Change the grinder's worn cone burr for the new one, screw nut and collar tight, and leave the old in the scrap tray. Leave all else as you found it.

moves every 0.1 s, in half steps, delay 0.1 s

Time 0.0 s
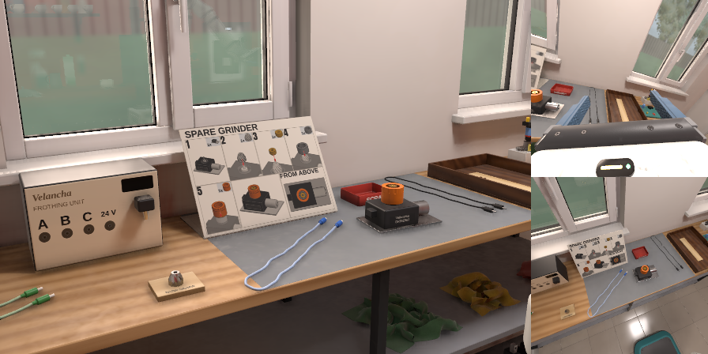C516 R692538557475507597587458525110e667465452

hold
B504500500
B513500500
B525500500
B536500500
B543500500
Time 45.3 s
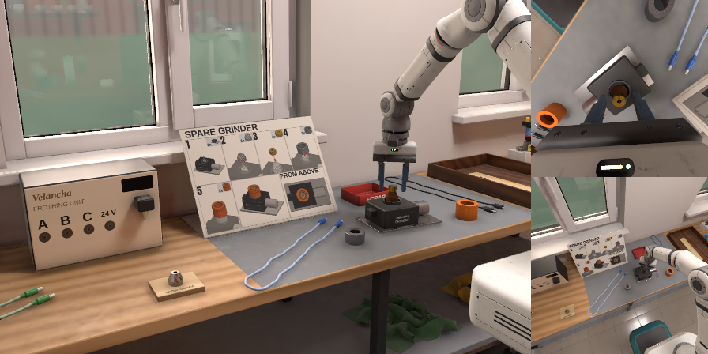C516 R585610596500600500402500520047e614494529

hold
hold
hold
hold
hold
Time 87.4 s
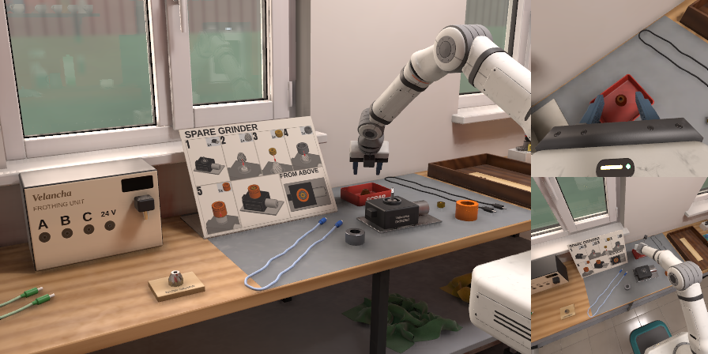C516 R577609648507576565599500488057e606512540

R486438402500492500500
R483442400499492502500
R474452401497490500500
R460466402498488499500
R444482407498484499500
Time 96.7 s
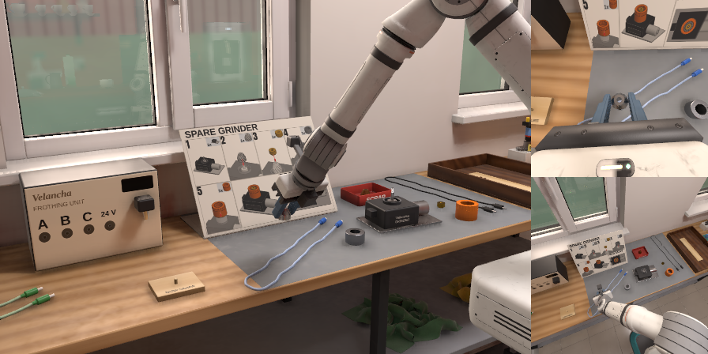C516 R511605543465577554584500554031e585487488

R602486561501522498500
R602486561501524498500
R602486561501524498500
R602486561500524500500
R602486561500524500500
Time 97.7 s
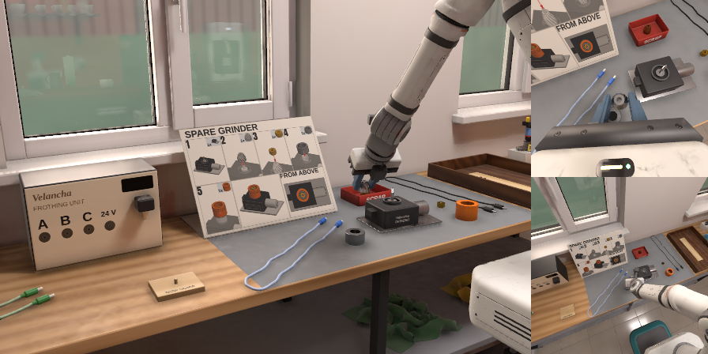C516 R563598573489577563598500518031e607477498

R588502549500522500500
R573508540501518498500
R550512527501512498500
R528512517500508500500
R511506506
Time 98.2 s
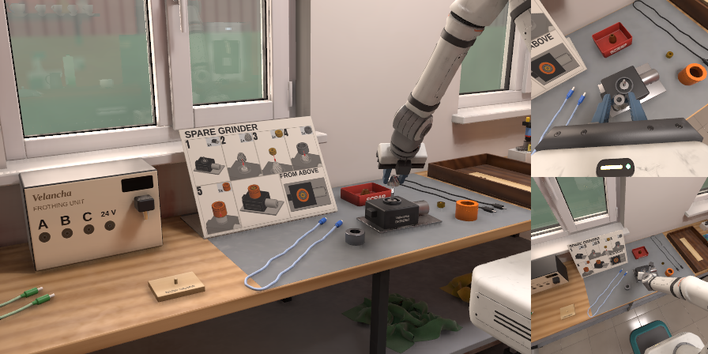C516 R583599585500577564600500500031e614478504

hold
hold
hold
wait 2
R499500507
R500500516501502498500
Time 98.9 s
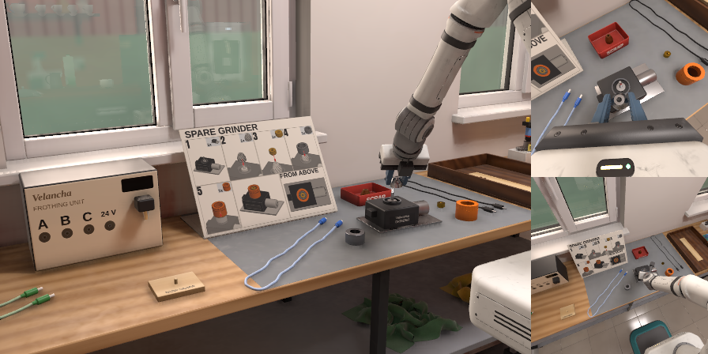C516 R584600586500577564600500499031e614478505

R502502532500504500500
R502502542500504500500
R503504548500504500500
R504504544500504500500
R502508530
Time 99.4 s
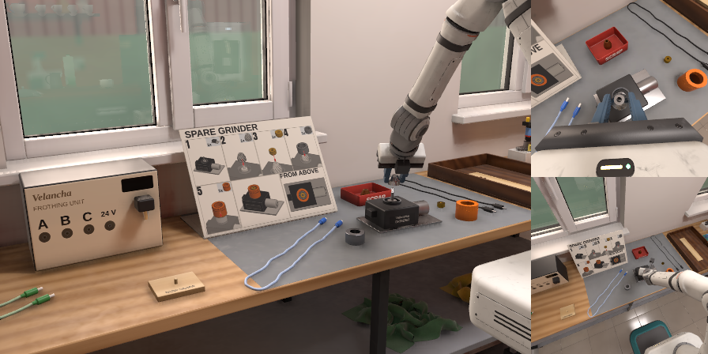C516 R585601595503577564600500496031e613482511

R500512516
R501516506
R500514503
R500512500
R501508498
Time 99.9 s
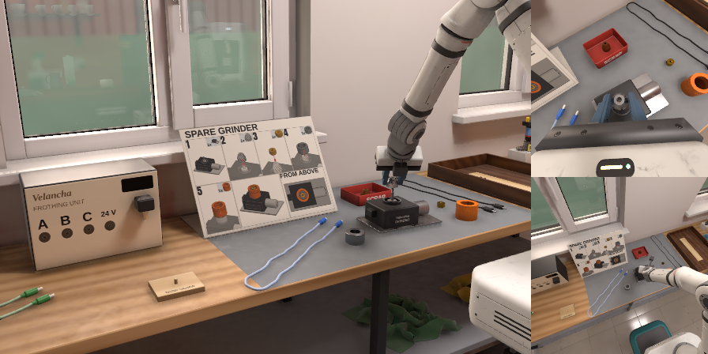C516 R585605598503577564600500495031e611484514

R501504498
R500502500
R500500500
hold
hold
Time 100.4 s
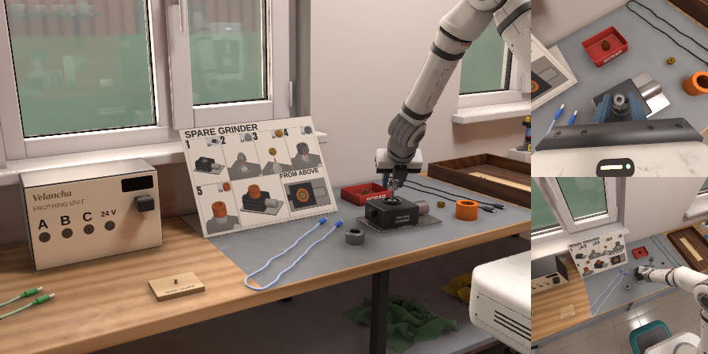C516 R585606598503577564600500495031e611485515

hold
R500502500
R500506500
R500514500
R500520500
R501524498
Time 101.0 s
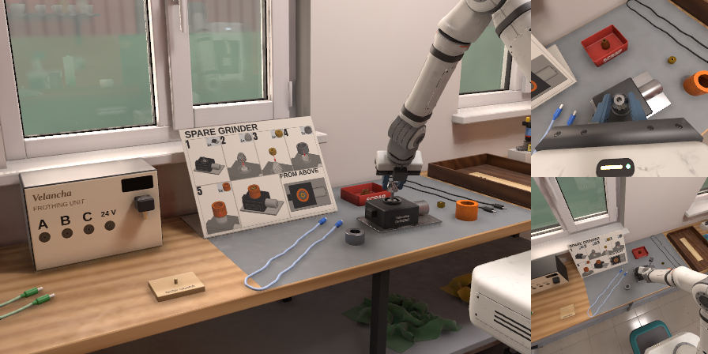C516 R585608598503577564600500495031e610486516

R500526497
R500526500
R500518500
R500514500
R500510500
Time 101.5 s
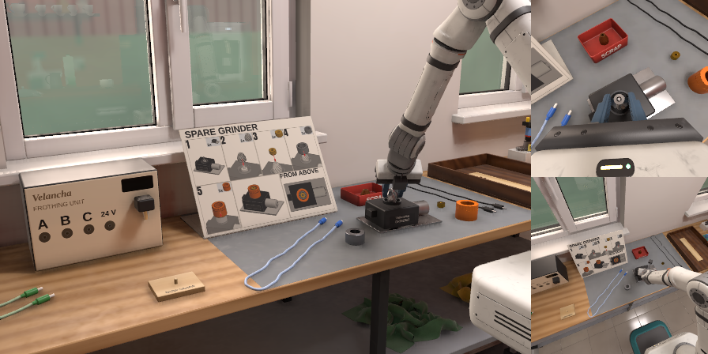C516 R585613598503577564600500495031e609489519

R500506500
hold
hold
R500504500498502499520
hold
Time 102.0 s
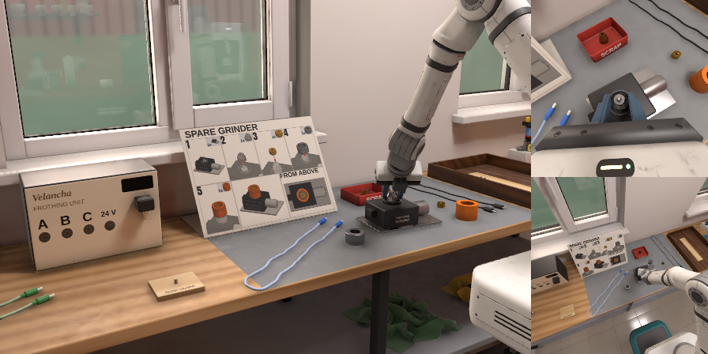C516 R585614598503577564600500495031e608489519

hold
hold
hold
hold
hold
hold
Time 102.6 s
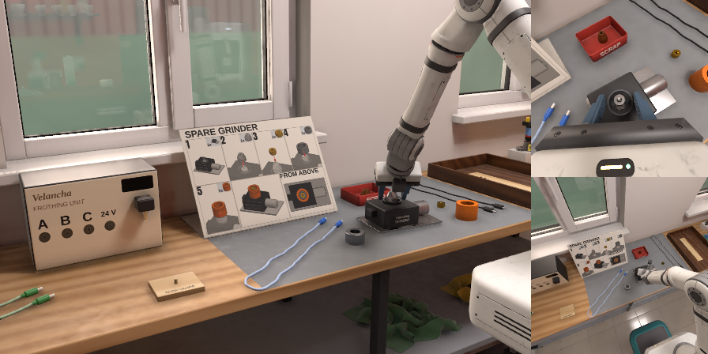C516 R585614598504577564600500494051e608490520

R500492500
R500484500
R500466500
R502454501500500500497
R511448509496504502507
R525452517491510505500
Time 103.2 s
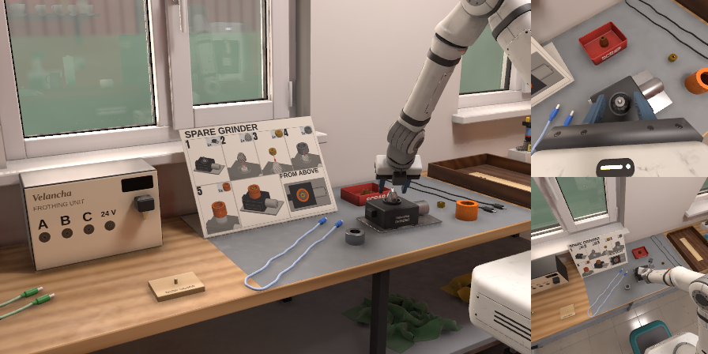C516 R586607598504577564600500494049e611485515

R542466528484516508500
R554482535478522508500
R563496542475526509500
R566506545473528512500
R571516546470530512500
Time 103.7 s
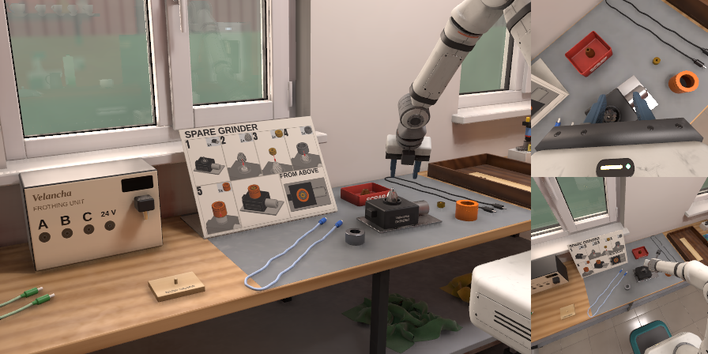C516 R596601605508586551598504479048e618484517

R574526548469532514500
R576536550468532515500
R577542551468534515500
R576546550466534514500
R572548547467532512500
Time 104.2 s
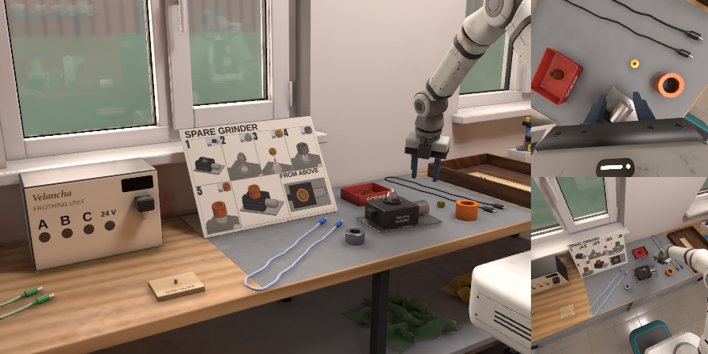C516 R615608617507597524588506452048e627494532

R563548542473528512500
R549544531480522509500
R532540520485514506500
R517530511492508504500
R506520505
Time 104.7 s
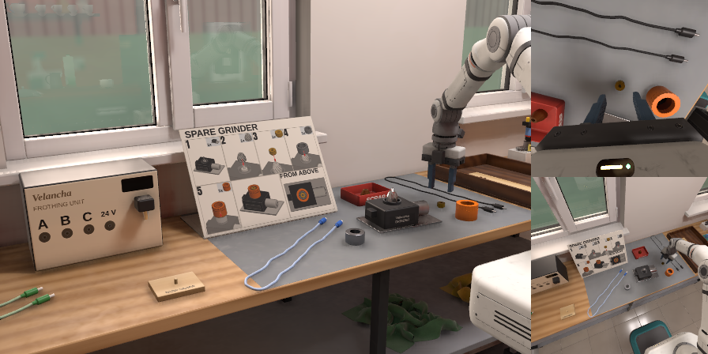C516 R629620627501600501575500434048e635511548

R502508501
hold
hold
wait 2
R501502498
R500506500
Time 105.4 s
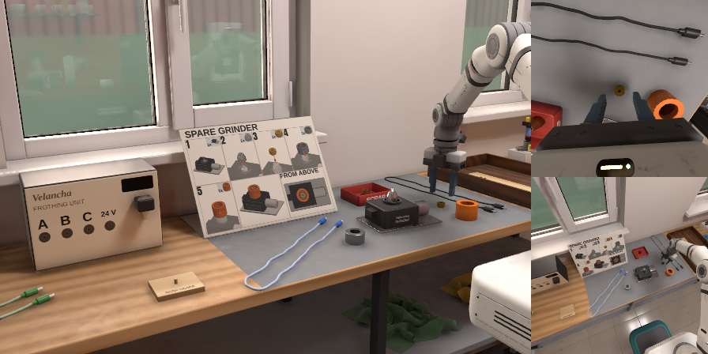C516 R630622627500600500574500433048e636514549

R500514500
R500522500
R500528500
R502532501
R502530501
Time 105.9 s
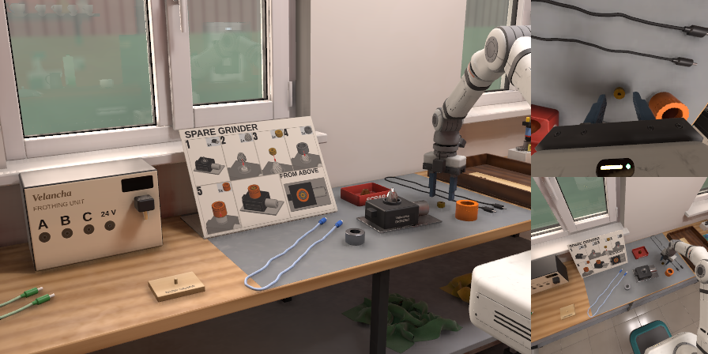C516 R630627627500600500574500433048e636517551

R500526500
R500516500
R500510500
hold
hold
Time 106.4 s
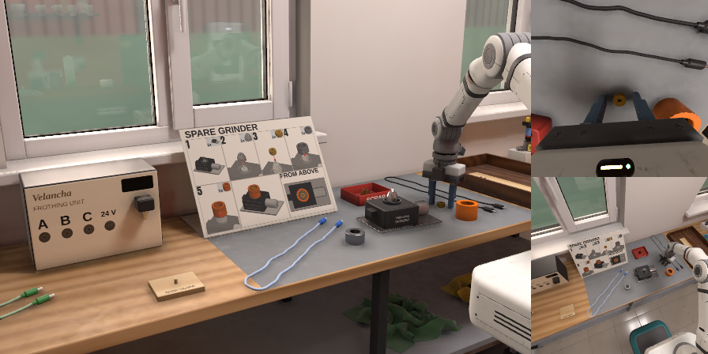C516 R630632628500600500574500433048e636519552

R500498500500500500463
hold
hold
R500500500
hold
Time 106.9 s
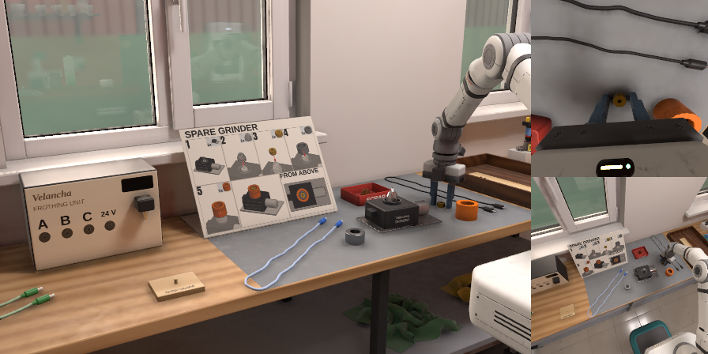C516 R630632628500600500574500433028e636520552

hold
hold
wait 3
R500494500
R500488500
R500476500
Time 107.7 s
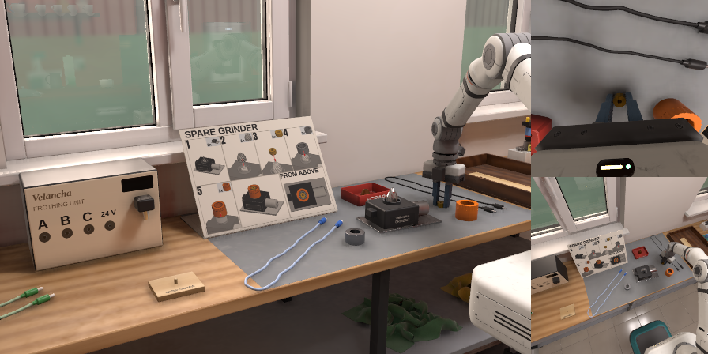C516 R630631628500600500574500433022e636519552

R500468500
R500462500
R500464500
R500472500
R500480500
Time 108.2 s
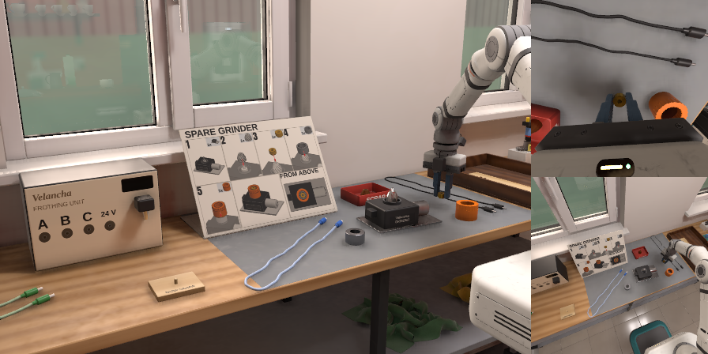C516 R630624628500600500574500433022e636515550

hold
hold
hold
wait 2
R498492499
R495484496
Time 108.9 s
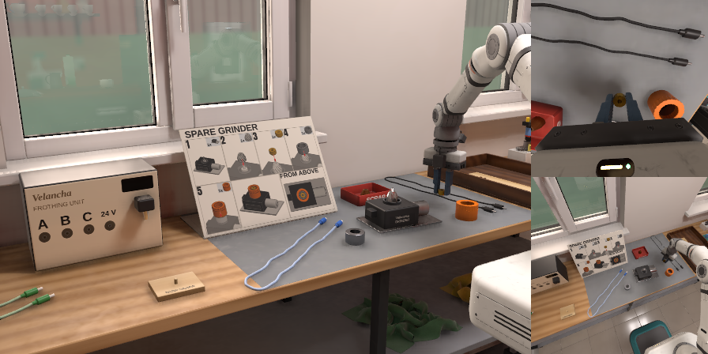C516 R630622628500600500574500433022e636514549

R484468488500496500500
R472458478500494500500
R450446466500490500500
R435442456500488500500
R424440448500486500500
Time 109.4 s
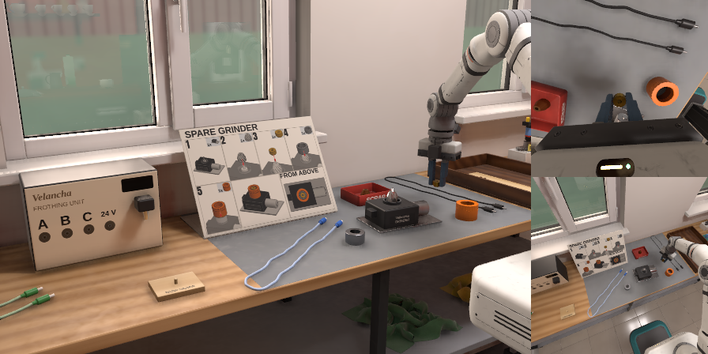C516 R621612621500600500578500437022e632505543

R421442442500484500500
R416448441497482500500
R415458440497482500500
R410472439499482502500
R412484438500480500500
